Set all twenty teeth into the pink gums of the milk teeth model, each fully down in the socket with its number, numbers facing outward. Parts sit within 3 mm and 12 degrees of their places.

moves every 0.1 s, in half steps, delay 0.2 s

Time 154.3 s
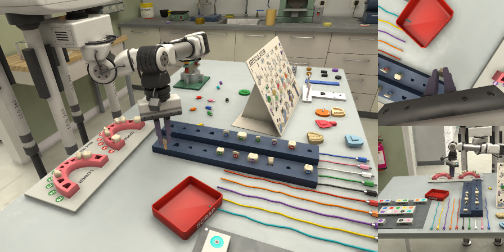C531 R473603398503599486402500480013e506557488

R387500506500530500500e498494445
R387500506501528502500e494488439
R386500507501528502500e490488429
R387500509499530503500e484486426
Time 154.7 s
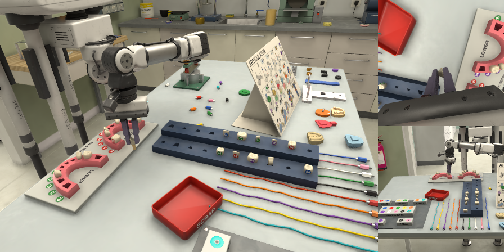C531 R450603400501599486400501501013e505555476

R387500509498530501500
R388500508500530500500
R387504506500530500500e463484403
R390512507501530502500e457486404
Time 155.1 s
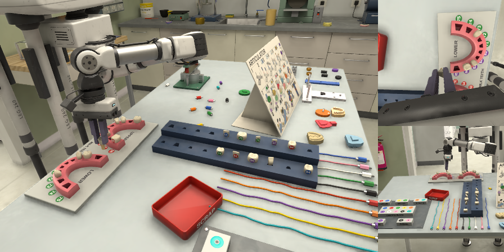C531 R427603402497599486402500522013e501552459

R404520506501528502500e459494415
R420524506499528503500e463504429
R445524505498530501500
R463520504500528500500
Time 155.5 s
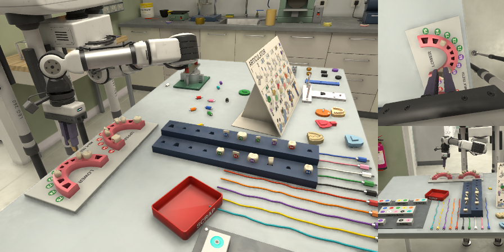C531 R405605403494599488409500542013e492550441

R482512501500518500500
hold
hold
hold
